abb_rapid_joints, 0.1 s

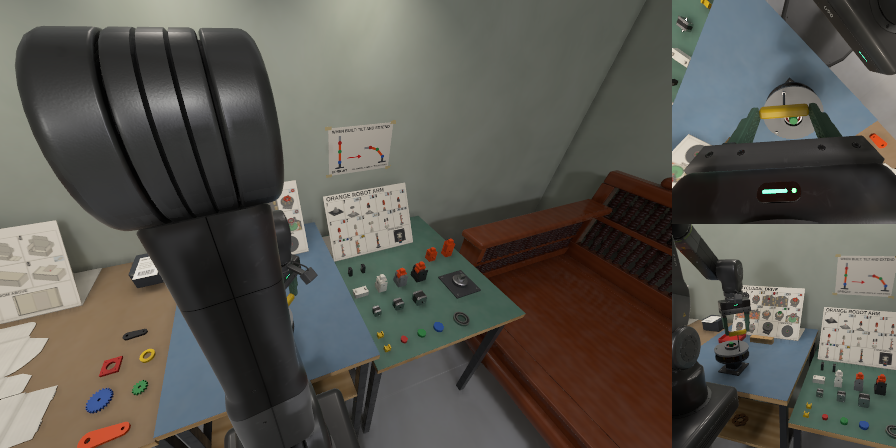R joints -4 11 119 0 50 -41, 343 -46 204, 1 0 -100, -71 71 -1, 71. Torso joints 482. Base. Camera -87 -29 739, 77 -27 -58, -33 -94 0
MoveAbsJ [-4.2,10.7,118.7,-0.3,50.3,-40.5], vmax, fine, tool0;
g_MoveTo 70.8;
Set_torso [481.7];
Set_base [0.0,0.0,0.0];

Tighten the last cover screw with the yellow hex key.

MoveAbsJ [-4.1,10.9,118.4,0.0,50.9,-28.3], vmax, fine, tool0;
g_MoveTo 61.1;
Set_base [0.0,-0.1,0.0];
